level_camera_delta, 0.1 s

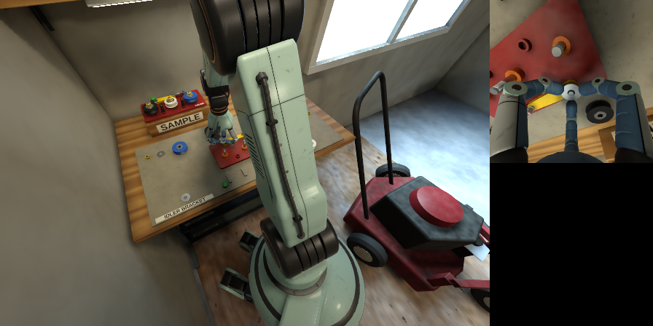R -85 537 512, 0 100 1, -85 0 53, 25, tips 0 -21 131, 18 10 131, -18 11 131. Base. Camera 574, 0 80 60, 100 0 0

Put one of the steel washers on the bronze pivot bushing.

R500506500500500500485t500503498i495499497m505498497 B500500500
